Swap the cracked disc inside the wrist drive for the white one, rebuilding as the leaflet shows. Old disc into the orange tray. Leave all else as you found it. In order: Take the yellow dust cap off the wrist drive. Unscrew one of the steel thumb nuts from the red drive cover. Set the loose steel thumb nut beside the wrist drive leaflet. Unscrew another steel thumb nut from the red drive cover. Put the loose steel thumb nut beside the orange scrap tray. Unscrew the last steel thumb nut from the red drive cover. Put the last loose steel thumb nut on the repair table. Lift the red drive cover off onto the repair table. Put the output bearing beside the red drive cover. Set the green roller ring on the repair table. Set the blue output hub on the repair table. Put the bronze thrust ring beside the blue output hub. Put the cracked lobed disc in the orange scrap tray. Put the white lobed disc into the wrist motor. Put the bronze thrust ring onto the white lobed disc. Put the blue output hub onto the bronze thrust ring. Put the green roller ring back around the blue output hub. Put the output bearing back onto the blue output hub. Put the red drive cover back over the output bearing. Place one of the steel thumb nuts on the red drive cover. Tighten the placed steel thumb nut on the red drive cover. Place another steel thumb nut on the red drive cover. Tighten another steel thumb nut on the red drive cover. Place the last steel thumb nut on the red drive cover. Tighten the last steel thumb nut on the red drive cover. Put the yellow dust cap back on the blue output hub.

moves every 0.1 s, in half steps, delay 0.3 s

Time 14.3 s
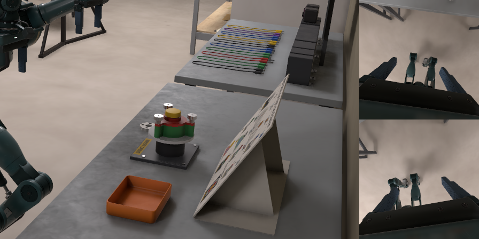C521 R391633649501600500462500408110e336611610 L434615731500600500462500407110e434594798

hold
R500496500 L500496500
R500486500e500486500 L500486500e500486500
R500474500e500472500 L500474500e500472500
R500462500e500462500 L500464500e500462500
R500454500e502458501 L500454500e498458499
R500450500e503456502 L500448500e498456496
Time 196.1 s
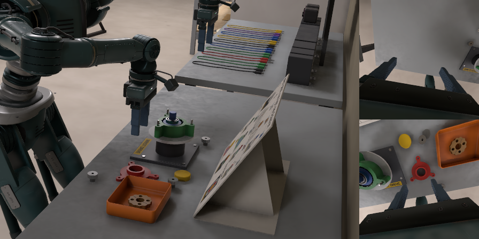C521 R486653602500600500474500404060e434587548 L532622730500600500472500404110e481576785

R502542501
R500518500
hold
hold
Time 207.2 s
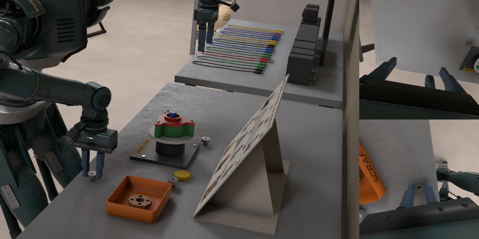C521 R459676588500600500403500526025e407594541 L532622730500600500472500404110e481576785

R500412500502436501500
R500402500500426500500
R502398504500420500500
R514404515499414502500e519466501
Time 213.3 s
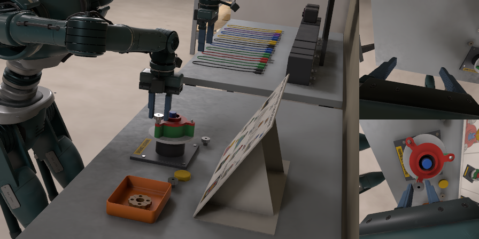C521 R499648627500600500596500473033e456578566 L532622730500600500472500404110e481576785

R500500500500406500500
R500500500502388501500
R500500500502384501500
R500500500501384498500e498498499
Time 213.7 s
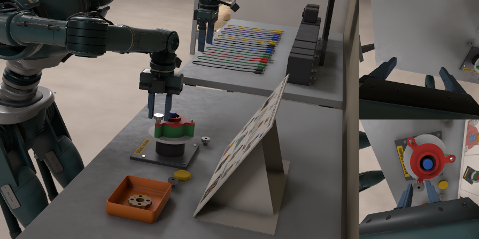C521 R499648627500600500600500498033e456579566 L532622730500600500472500404110e481576785

R500500500501384498500
R500498500500382500500
R500500500500382500500
R500500500502382501500
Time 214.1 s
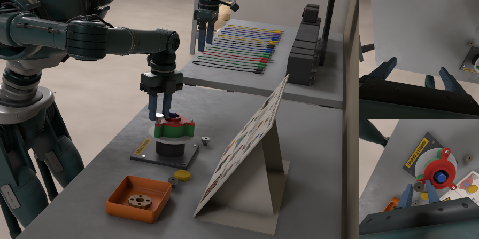C521 R499648627500600500566500575033e456580566 L532622730500600500472500404110e481576785

R500500500502384501500
R500500500501384498500e498498499
R500500500501384498500
R500500500500382500500
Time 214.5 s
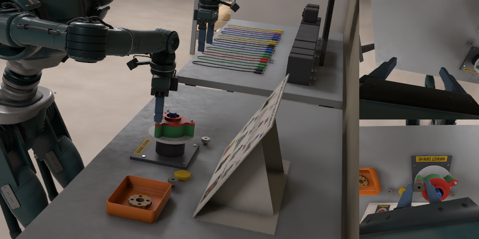C521 R499648627499600500482500598033e456582566 L532622730500600500472500404110e481576785

R500500500502382501500
R500500500502384501500
R501500498500384500500e500500500
R500500500500384500500
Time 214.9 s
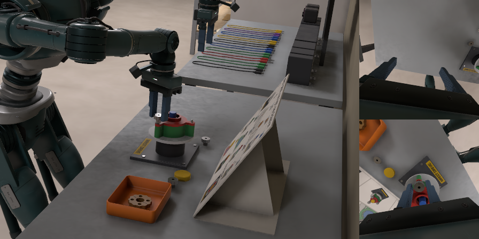C521 R498648627500600500413500549033e456582566 L532622730500600500472500404110e481576785

R500500500502382501500
R500500500502382501500
R500500500503382500500e498498499
R500500500501384498500
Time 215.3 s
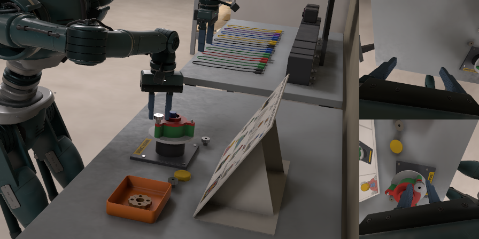C521 R499648627500600500407500464033e456583566 L532622730500600500472500404110e481576785

R500500500500384500500
R500500500500384500500
R500500500500382500500
R500500500500384500500e500496500
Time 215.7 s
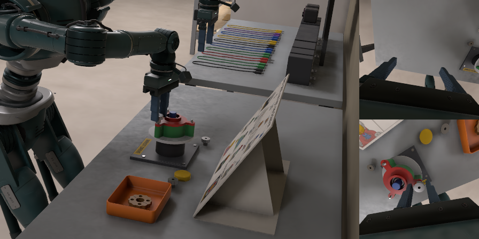C521 R499648627500600500470500405033e456583565 L532622730500600500472500404110e481576785

R500500500502390501481
R500500500500432500500
R500500500500478500500
R501500498500496500500
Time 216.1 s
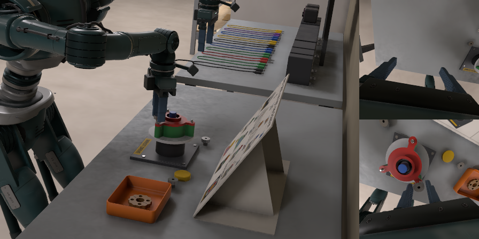C521 R499648627500600500554500416033e456584565 L532622730500600500472500404110e481576785

hold
hold
R500500500500550500500
R500500500500600500500
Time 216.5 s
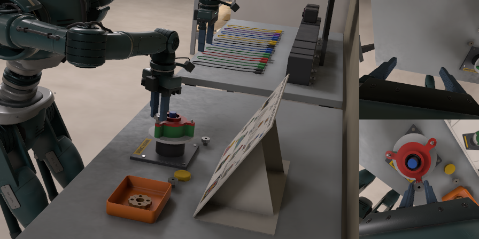C521 R498648627500600500570500428025e456584565 L532622730500600500472500404110e481576785

R501500498500616500500
R501500498498616499500
R501500498497616500500e500492500
R501500498499618502500
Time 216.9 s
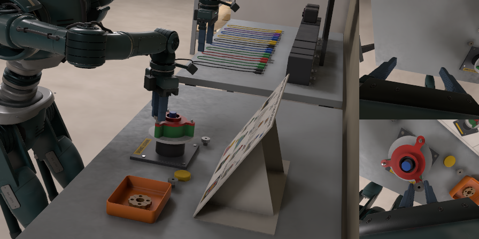C521 R498648627500600500529500404025e456584565 L532622730500600500472500404110e481576785

R501500498497618500500
R501500498497616500500
R501500498497616500500
R501500498497618500500e502490504
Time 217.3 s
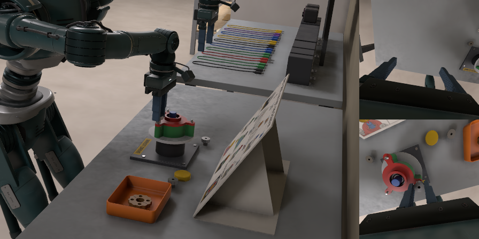C521 R498648627500600501444501417025e456583565 L532622730500600500472500404110e481576785

R501500498499618502500
R501500498499618502500
R501500498499616502500
R501500498499616502500
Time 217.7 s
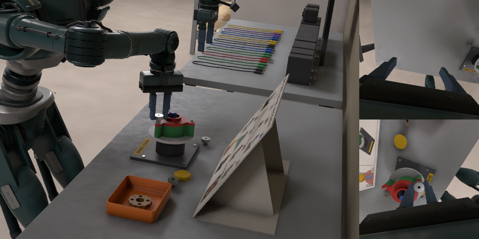C521 R499648627501600501400501490025e456582565 L532622730500600500472500404110e481576785

R501500498499618502500
R501500498499618502500e502488504
R500500500499616502500
R500500500499616502500
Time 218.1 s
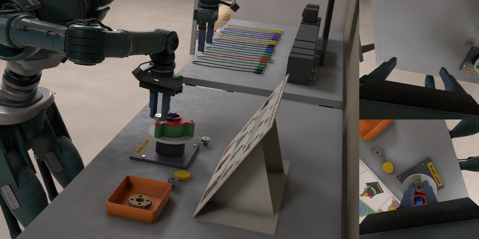C521 R499648627501600501429500571025e456582565 L532622730500600500472500404110e481576785

R500500500499618502500
R500500500499618502500
R500498500499616502500
R500498500499618502500
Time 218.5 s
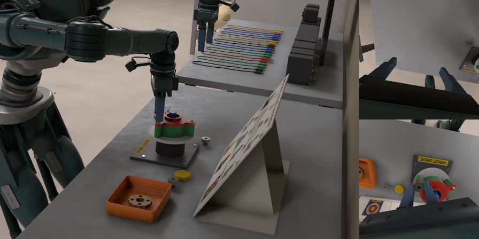C521 R499648627500600500510500599025e456581566 L532622730500600500472500404110e481576785

R500498500499618502500
R500498500499618502500e502490504
R500498500499618502500
R500498500499608502514
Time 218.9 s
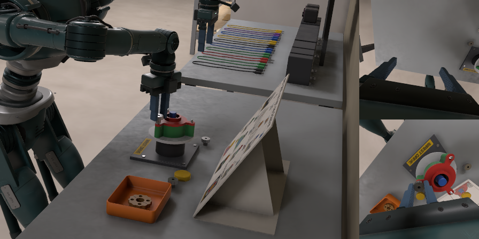C521 R499648627500600501584499555025e456580566 L532622730500600500472500404110e481576785

R500498500499568502508
R500498500499524502500
hold
R500502500499492502500
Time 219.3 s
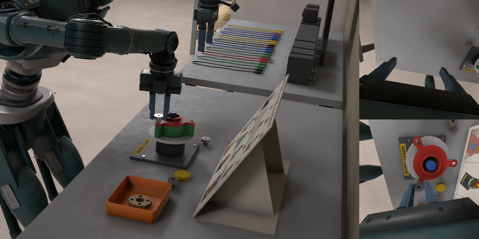C521 R499648627501600501597499477031e456579566 L532622730500600500472500404110e481576785

R500502500499450502500
R500500500500406500500
R500500500503386500500e498500499
R498500499502384501500
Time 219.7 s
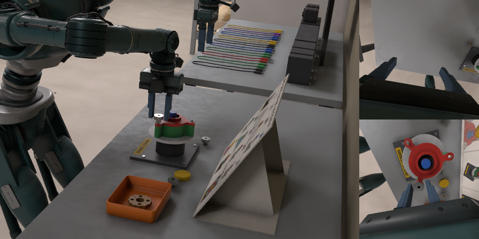C521 R499648627500600500598500479033e456579566 L532622730500600500472500404110e481576785

R500500500500384500500
R500500500501384498500
R500500500501382498500
R500500500500384500500e502502501
